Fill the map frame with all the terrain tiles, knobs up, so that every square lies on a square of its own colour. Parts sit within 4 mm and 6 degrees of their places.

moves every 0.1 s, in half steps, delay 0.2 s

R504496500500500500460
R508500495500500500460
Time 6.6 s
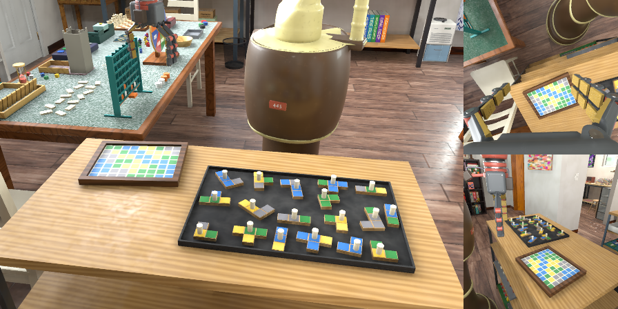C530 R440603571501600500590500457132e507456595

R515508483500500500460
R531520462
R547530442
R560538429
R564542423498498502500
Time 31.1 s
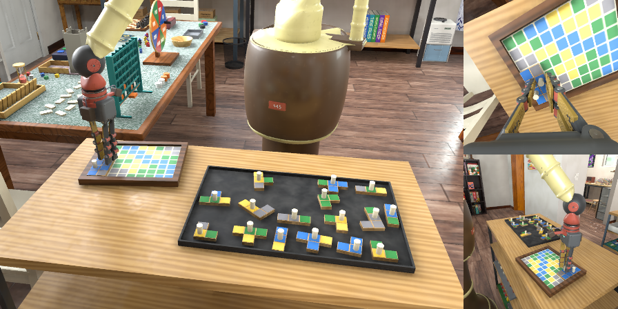C530 R412653512501600500590499456024e475512556

R539458489500494500500
R568470479500488500500
R593484471500484500500
R605492466500484500500
R609496465502484498500
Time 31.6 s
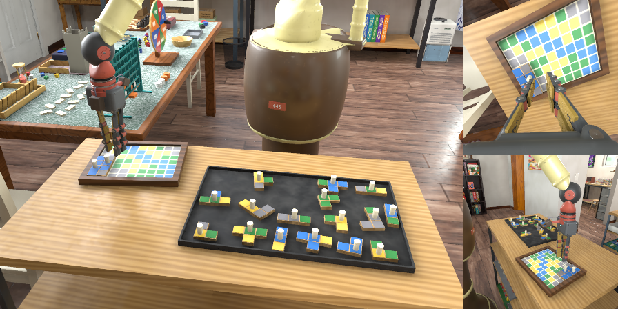C530 R425644508500600500593500463028e483500554

R609496465500484498500
R609496465500482498500
R611496467500482498500
R611496467500484500500
R611498465498484500500
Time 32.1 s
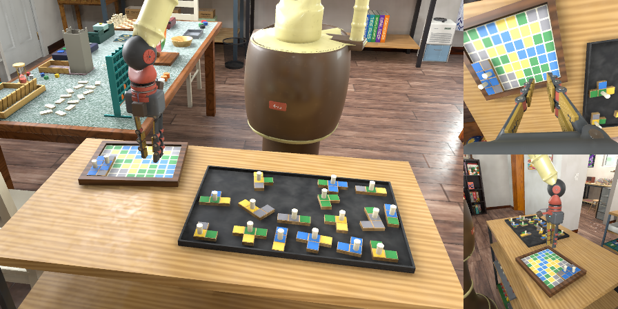C530 R453644498500600501598500478028e498492547

R611496465500482498500
R609496467500482498500
R609496465498484498500
R609498467498484498500
R609496467500482498500
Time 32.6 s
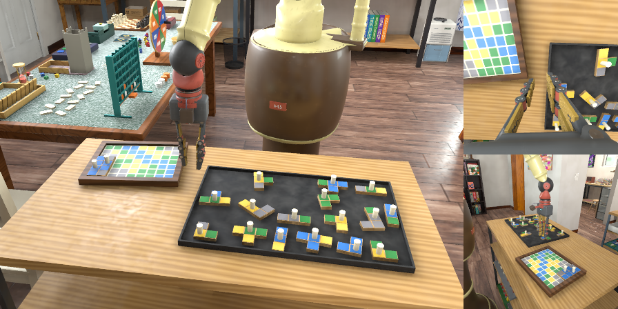C530 R483644489500600501600500494028e514487540

R609496465500482498500
R607496464500484498500
R607498466500484498500
R607498466498484498500
R609498467498482498500
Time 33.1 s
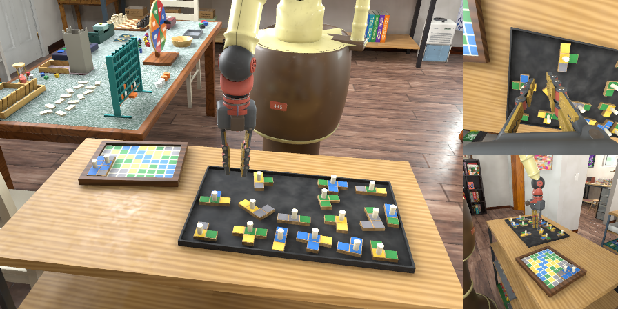C530 R512644479500600501600500509028e531486533

R609496469498482498500
R607496466500484498500
R605496466500484498500
R607498466500482498500
R607496466498482498500
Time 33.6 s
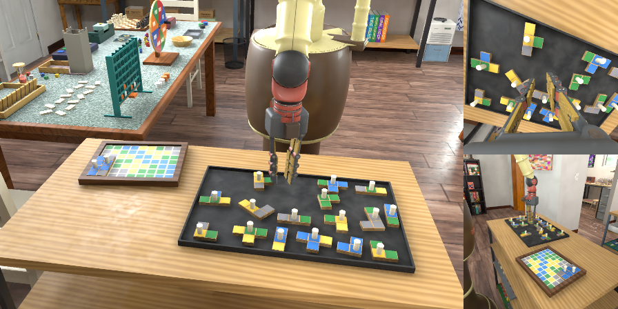C530 R538644471500600501597500523028e545486529

R607496466498484498500
R607498466498484498500
R605502466500484498500
R603506466500484498500
R599514468498482498500
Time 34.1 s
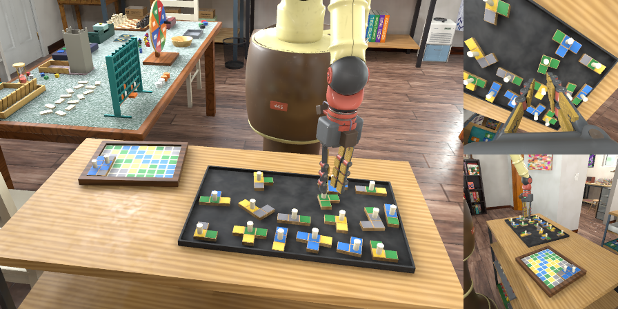C530 R570645461499600501592500540028e566491524

R584516475498484498500
R566512481498488498500
R541506489
R523502494498498498500
R508498499e510510481
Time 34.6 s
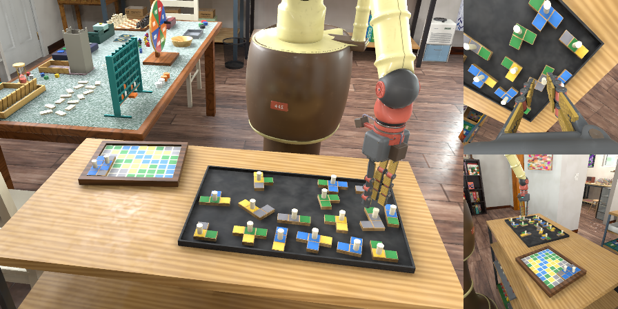C530 R590649454500600501586500550028e577498520

R502496500
hold
hold
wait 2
R498496504
R496496504
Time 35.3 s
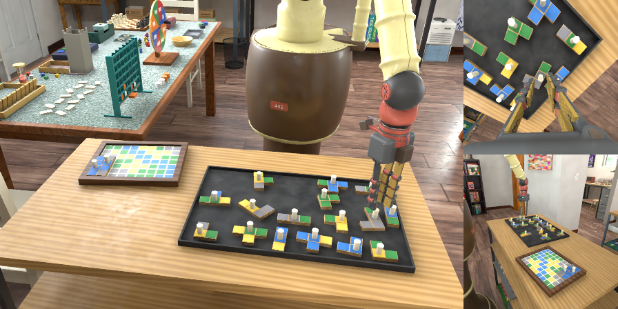C530 R592649453500600500586500550028e578498520

R496496504
hold
R498496504
hold
R500500504
R500512504
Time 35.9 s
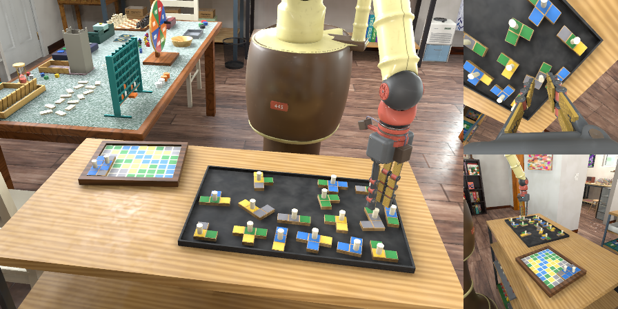C530 R591649453500600500586499550028e578498520

R500524504500498500500
R500526502
R500520502
R500510504
hold
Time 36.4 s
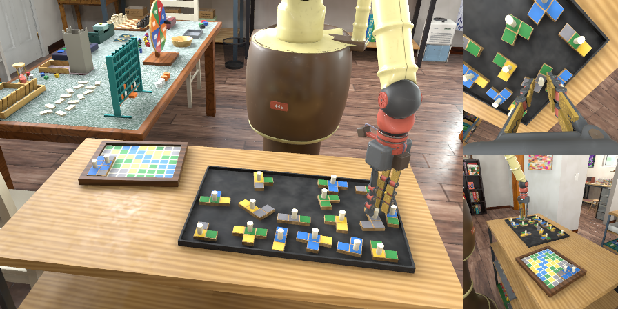C530 R591655453500600501586499551028e578502518

hold
R498494502500500500472
R498496502
hold
hold
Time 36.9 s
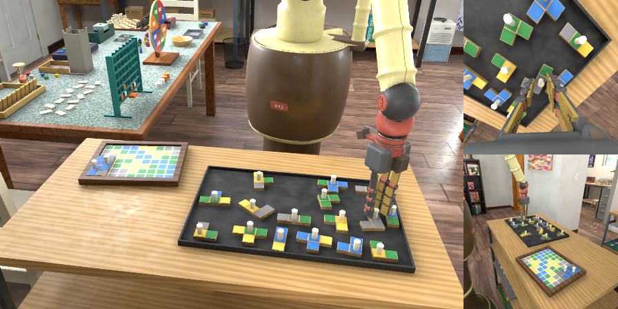C530 R591656454500600501586499551028e578503518

hold
hold
hold
hold
hold
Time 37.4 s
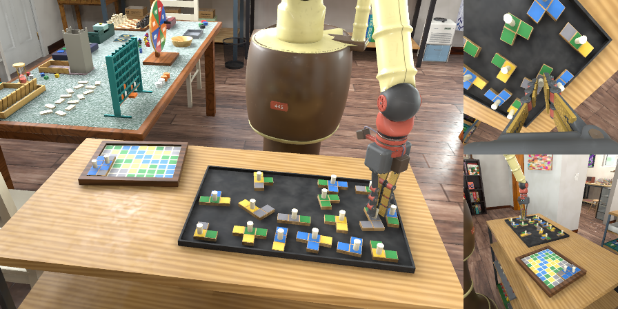C530 R591656454500600501586499551012e578503518

hold
hold
hold
R500480502
R500460502
R498438504
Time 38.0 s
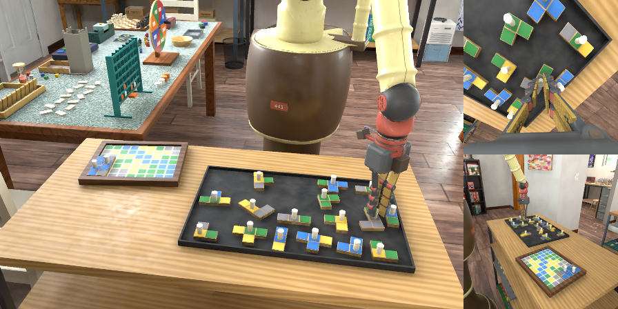C530 R591655454500600501586499551012e578502518

R494430506500502500500
R475440508500510500500
R451458516502516500500
R422478524502522500500
R399490528500528500500
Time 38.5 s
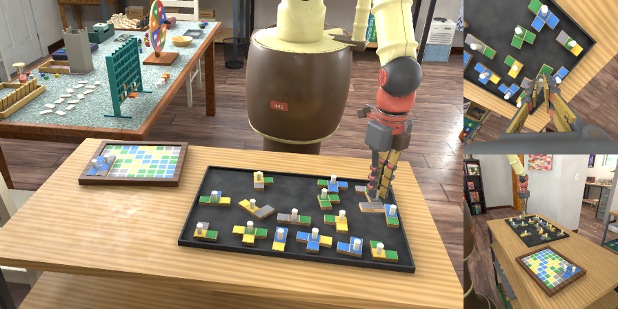C530 R586641455500600500589500546012e574491523

R389496533500532500500
R389496535500530502500
R391496535500530502500
R391496533500530502500
R389496533502530502500
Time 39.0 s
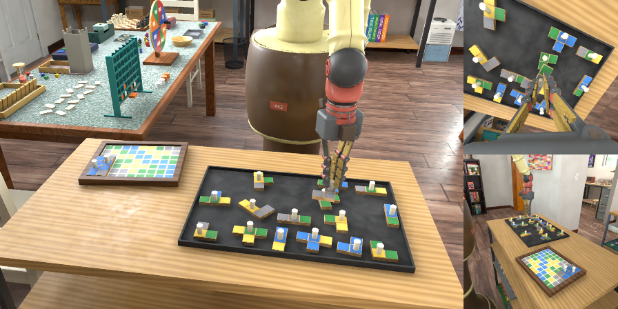C530 R558640463501600500598499520012e558486527

R389498535502530502500
R389498533500530502500
R389496531500530500500
R389496533500530500500
R389496533500530502500
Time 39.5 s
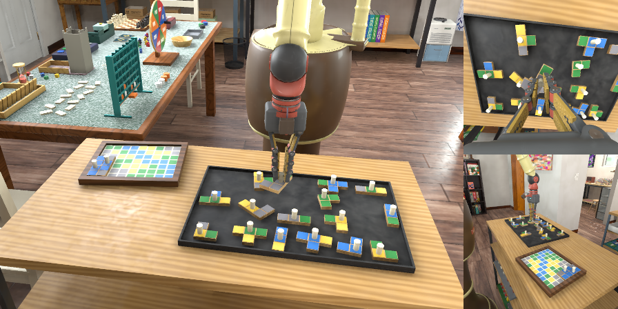C530 R528640471501600500600499492012e541484531

R389496533500530502500
R389496533502530502500
R389498533502532502500
R389496533500532502500
R389496533500530502500
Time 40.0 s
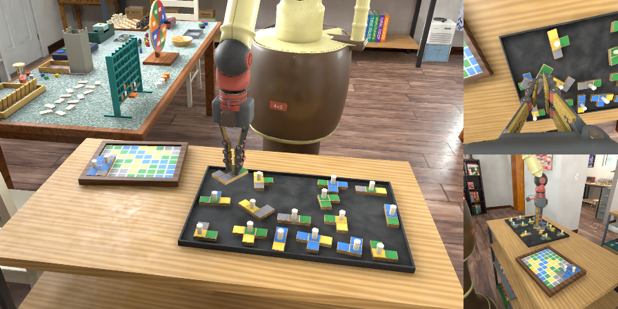C530 R499640479501600501593499464012e524485536

R389496533500530502500
R389496533500530502500
R391496533500530502500
R391496531500530502500
R391498531500530500500
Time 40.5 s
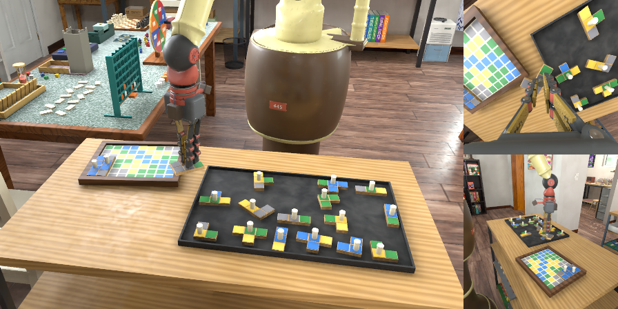C530 R469640487501600500580499440012e508488542

R391500533500530500500
R391504533500530502500
R395506532500530502500
R403508528500528502500
R422510524500524502500
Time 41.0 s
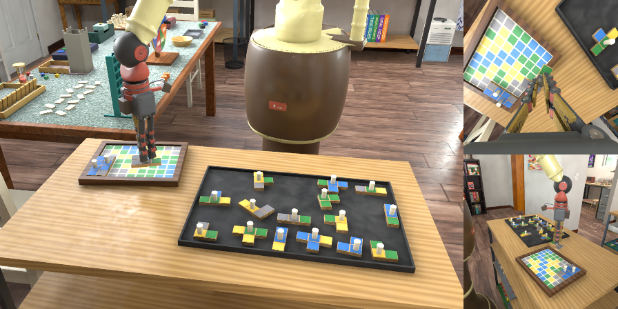C530 R440641495502600500560499420012e492496548

R442508517500518502500
R467504511502510502500
R484500505500504504500
R496496502500502502500
hold
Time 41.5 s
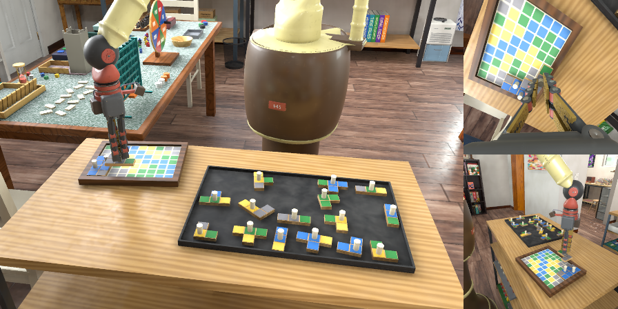C530 R425644499501600500548499412012e484503550

hold
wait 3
R504496500
R506496498
hold
hold
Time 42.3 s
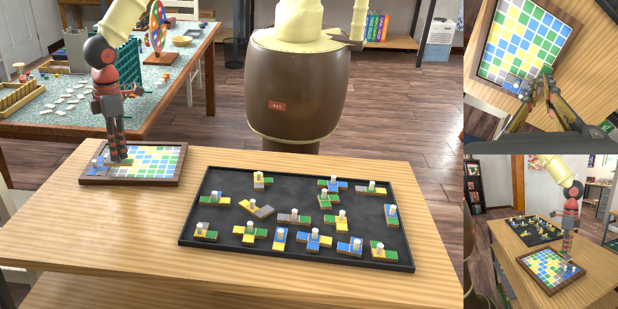C530 R425644499501600500547499412012e484503550

R504496502
hold
R504502502
R504518502
R504532502
R502534502
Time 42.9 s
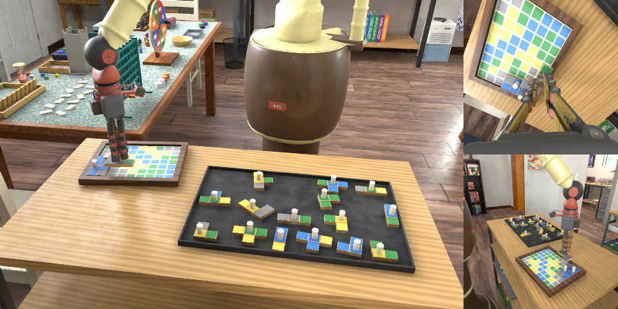C530 R426646499501600500548499412012e484504550

R502526500500500502500
R502518500
R500510498
R500504500
R502502500
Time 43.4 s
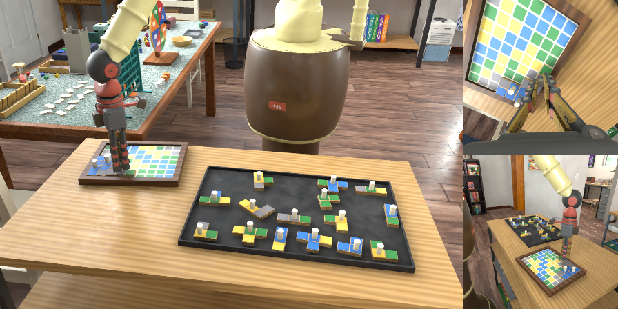C530 R425653499501600500548500412012e482510548

hold
hold
R504498502500500500512
hold
hold
hold
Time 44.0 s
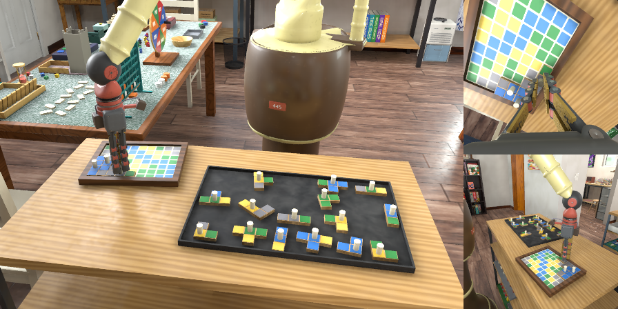C530 R425654499501600500548500412012e482510548

R502498500
hold
R502490500
R502480502
R504468500
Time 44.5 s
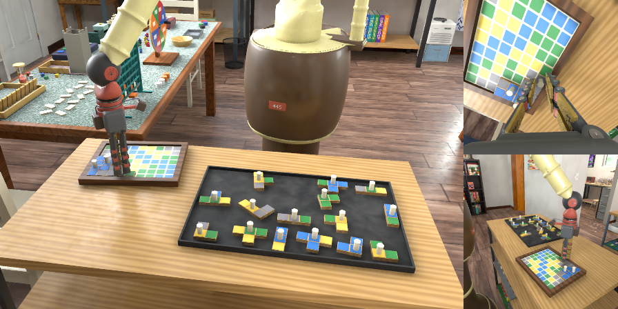C530 R425654499501600500548500412024e482510548

R510458495500496500500
R521456484500492500504
R539466463500484500500
R559480444500478500500
R572490431500476500500
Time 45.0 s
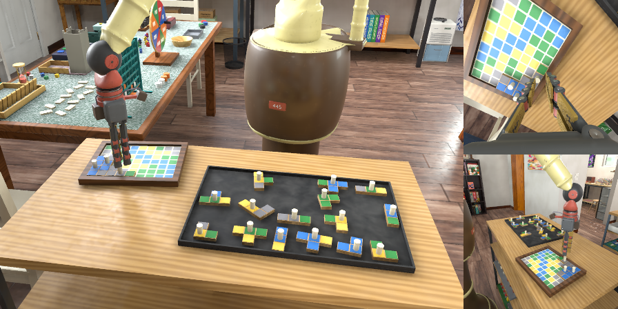C530 R429645495501600500553499415024e486504547

R576494428500474500500
R578496428500474500500
R576496428500474500500
R576496428500474500500
R576496426498472500500
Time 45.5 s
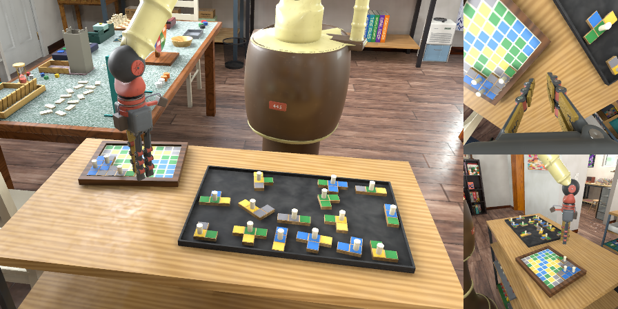C530 R448645476500600501571500430028e497504537

R576496426498472500500
R576498428500474500500
R576500428500474500500
R574506428498474500500
R572512429498474498500
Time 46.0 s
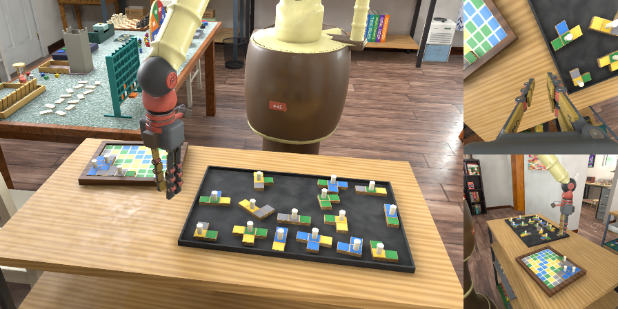C530 R468645456500600501587501450028e509508526

R565516439498476498500
R550514452498480500500
R535510469498486500500
R520504481
R511500493498498500500
